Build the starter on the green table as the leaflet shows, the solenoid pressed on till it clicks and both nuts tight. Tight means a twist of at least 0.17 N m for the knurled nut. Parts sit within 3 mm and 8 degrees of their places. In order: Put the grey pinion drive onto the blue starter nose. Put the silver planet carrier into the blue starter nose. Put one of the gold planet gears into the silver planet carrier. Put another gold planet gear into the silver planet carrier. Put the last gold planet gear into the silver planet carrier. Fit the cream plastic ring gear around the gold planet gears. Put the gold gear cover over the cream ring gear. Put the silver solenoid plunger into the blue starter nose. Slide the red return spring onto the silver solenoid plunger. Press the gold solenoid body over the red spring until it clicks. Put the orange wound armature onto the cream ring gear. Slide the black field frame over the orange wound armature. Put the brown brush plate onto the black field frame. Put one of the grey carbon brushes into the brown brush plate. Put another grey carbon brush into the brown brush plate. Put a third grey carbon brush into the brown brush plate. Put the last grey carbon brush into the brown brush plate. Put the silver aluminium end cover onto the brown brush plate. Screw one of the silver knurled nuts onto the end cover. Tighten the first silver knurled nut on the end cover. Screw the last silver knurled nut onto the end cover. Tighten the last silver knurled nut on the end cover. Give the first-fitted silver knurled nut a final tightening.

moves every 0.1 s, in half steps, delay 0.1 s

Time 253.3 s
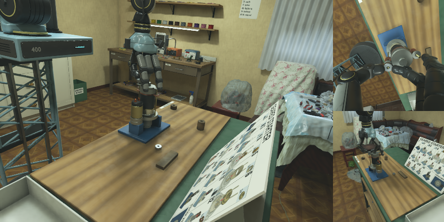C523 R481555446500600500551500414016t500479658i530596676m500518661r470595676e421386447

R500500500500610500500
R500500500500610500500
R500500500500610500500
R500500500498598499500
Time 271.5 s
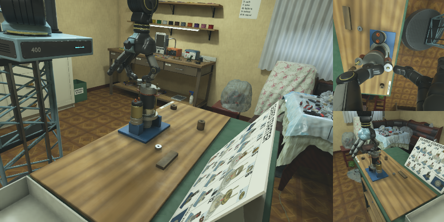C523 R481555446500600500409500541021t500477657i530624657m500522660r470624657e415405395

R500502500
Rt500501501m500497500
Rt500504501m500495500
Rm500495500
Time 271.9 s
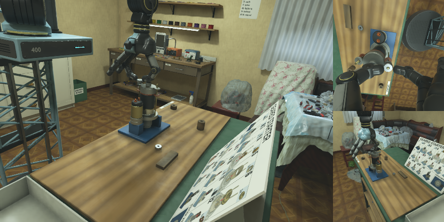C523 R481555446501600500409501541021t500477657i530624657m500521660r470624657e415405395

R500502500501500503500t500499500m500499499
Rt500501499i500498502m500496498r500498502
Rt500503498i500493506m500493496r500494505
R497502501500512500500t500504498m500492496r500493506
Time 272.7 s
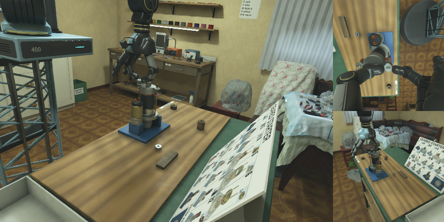C523 R481555447500600500425500566017t500478658i530615664m500519659r470615664e416402400

R502502501500604500500i500492505r500492505
R501502503500606500500i500492505r500492505
R502502501500606500500i500492505r500492505e506476555
R502502501500606500500i500492505r500492505
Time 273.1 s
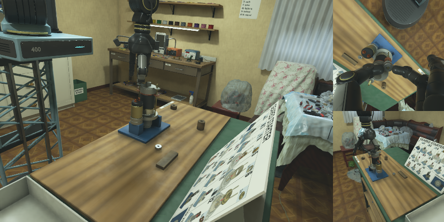C523 R481555447500600500490500599017t500478658i530606671m500518659r470606671e417395412

R502502501500606500500
R502502501501608498500
R502502501501610498500i500499500
R502502501500612500500
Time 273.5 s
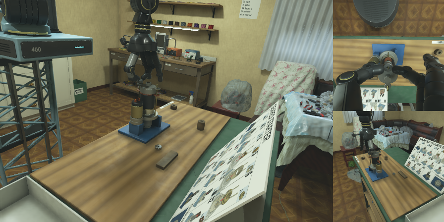C523 R481555446500600500561500579017t500478658i530598676m500518660r470598675e419391424

R503500499500612500500
R503500499501612498500i500498500e506490541
R503500499501610498500
R503502499500610500500i500497501
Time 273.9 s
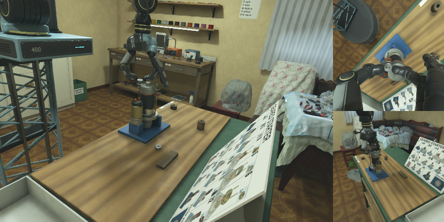C523 R481555446500600500599500511017t500478658i530597675m500518660r470598675e420388434

R502502501500610500500
R500500500500612500500
R500500500500612500500
R500500500500612500500
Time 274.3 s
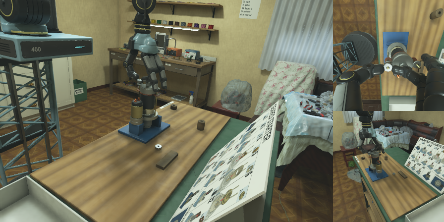C523 R481555446499600500578501438017t500478658i530594676m500518660r470598675e421387442

R500500500498610499500
R500500500498610499500
R500500500500610500500e504500535
R500500500500610500500
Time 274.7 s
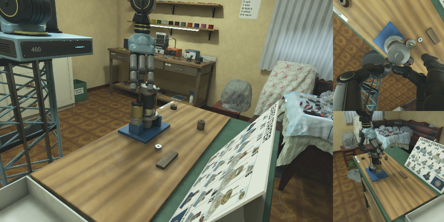C523 R481555446500600500510500400017t500478658i530595676m500518660r470598675e422386451

R500500500500610500500
R500500500500590500500
R500500500500550500500
hold
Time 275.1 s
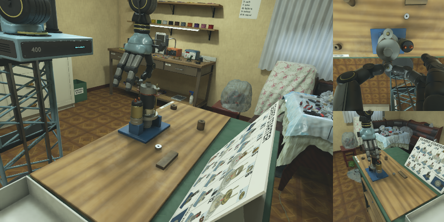C523 R481555446500600500440500420017t500478658i530595676m500519660r470598675e423386458

hold
Rm500495498
Rt500502499m500498499
Rt500499500m500501500
R500502500500492500500
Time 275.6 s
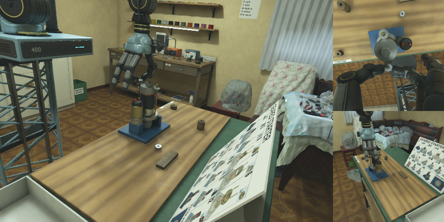C523 R481555446500600500434500425017t500478658i530595676m500519660r470598675e423386459

R501502498500456500500t500498500m500501500
R501502498500416500500t500498500m500502500
R501502498500394500500
R500500500500388500500i500514493r500513492e494500456
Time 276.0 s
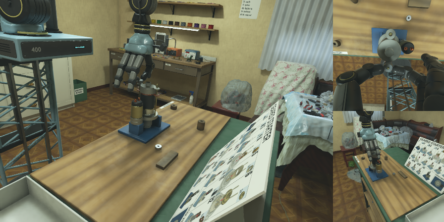C523 R481555446500600500468500405020t500477658i530594676m500520660r470598676e423386454

R502500501500388500500i500520489m500501500r500515491
R503500499500390500500i500519489r500516490
R502500501500390500500i500515490r500514490
R500500500500390500500i500511492r500511491
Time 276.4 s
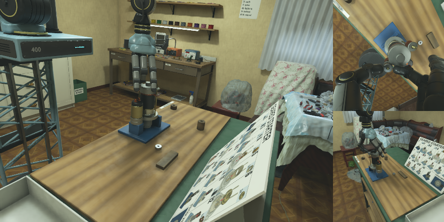C523 R481556446500600500537500407022t500476658i530612667m500521660r470612667e422387448

R500500500500390500500e494506452
R500500500500390500500
R502502501500390500500i500502498m500501501
R501502503499390502500
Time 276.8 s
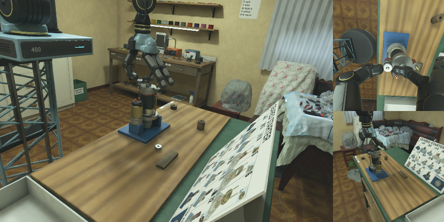C523 R481555446500600500592500462021t500476658i530621660m500520659r470622659e421387439

R499500502499390502500m500501501
R500500500502390501500i500501498
R500500500502392501500e493514442
R500502500500392500500
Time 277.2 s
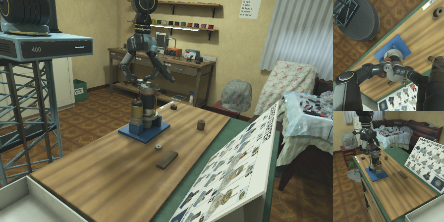C523 R481555447500600500592500539022t500476658i530620661m500521660r470623658e420389431

R499502502500390500500i500502498r500501500
R497500501500392500500i500502498
R498500499500394500500t500501500e493522442
R498500499500396500500i500504497
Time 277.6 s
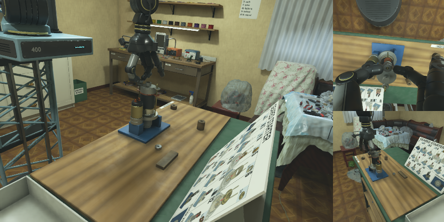C523 R481555447500600500537500593023t500476658i530616664m500522660r470624658e418393419

R497502501500396500500i500505496r500500499
R497502501500398500500r500501499e495530439
R498500499500398500500i500505496
R499500497500400500500i500505496
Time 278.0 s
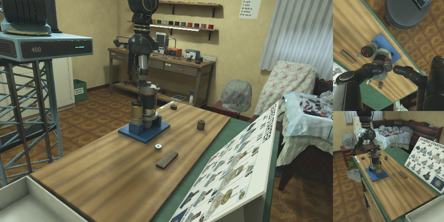C523 R481555447500600500456500590022t500476658i530618663m500522660r470624657e416400404

R500502500500400500500i500505496
R500502500498412499500i500504496e497536447
R500502500500448500500t500499501i500503497
R502504501499482502500i500503497
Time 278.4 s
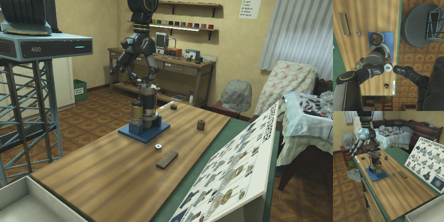C523 R480555446500600500413500549021t500477657i530622659m500522660r470625657e415405395

R501504503t500498501i500503497
Ri500505496
R500504500502502501500t500501501i500504497m500497500
Rt500499501m500495500
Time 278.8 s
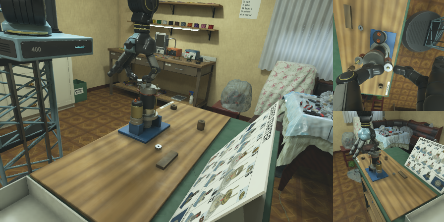C523 R481555447500600499409500541021t500477657i530621660m500522660r470625657e415406394

Rm500495500
Rt500499501m500499500
Rt500501500i500500499m500497498r500498501
R500504500t500503499i500498502m500495497r500494505
R500504500500514500500i500496503r500493506
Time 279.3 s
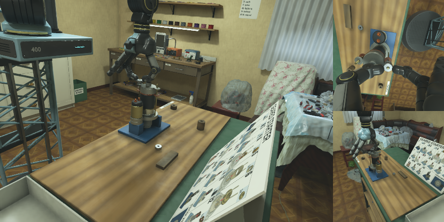C523 R481555446500600500409500541018t500477657i530623659m500519661r470624657e415406394

R499504502500550500500i500496503r500493505
R499502502502584501500r500492506
R502502501502602501500t500503499i500499500r500492506
R500502500502604501500t500504499i500501500m500495498r500493505
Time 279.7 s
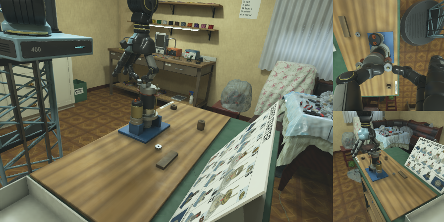C523 R481555447500600500425500566017t500477657i530614666m500518660r470615664e416402399

R502502501500604500500i500500499m500494498r500492505
R502502501500606500500t500505498i500499500m500493497r500492505
R502502501500606500500i500495504m500493498r500492505
R502502501500606500500i500492505r500492505e507480551
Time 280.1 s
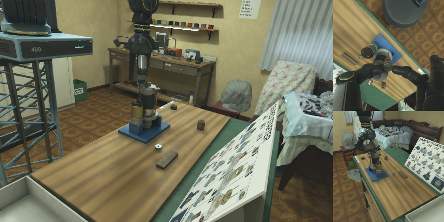C523 R481555447500600500489500599017t500478657i530611667m500518659r470606670e417396412

R502500501500606500500
R501502498501608498500
R501502498501610498500i500495503
R500500500500610500500i500495503r500499500
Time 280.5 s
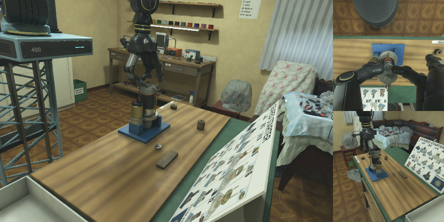C523 R481555447500600500561500579017t500477658i530603672m500518660r470599675e419391423

R500502500500610500500
R500502500500610500500
R500500500501610498500i500499500r500498501
R500500500500612500500
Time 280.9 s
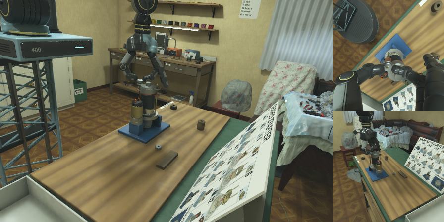C523 R481555446500600500599500512017t500477658i530599675m500518660r470598675e420389433

R500500500500612500500
R500500500500610500500t500506497i500498501r500498500e506496536
R499502497500610500500
R499502497500610500500
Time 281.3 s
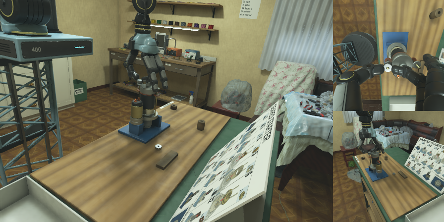C523 R481555446500600500578500437016t500478658i530598675m500517660r470595676e421387442

R498502499500610500500
R498502499500610500500
R498500499500610500500
R497500501500610500500
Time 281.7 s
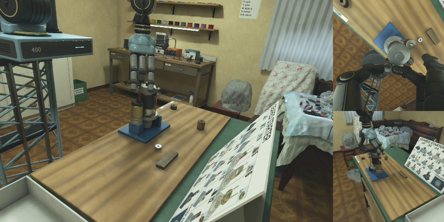C523 R481555446500600500510500400016t500478658i530596676m500517660r470594676e422386450

R497502501500610500500
R499500502500590500500
R499500502500548500500
R499500502500514500500
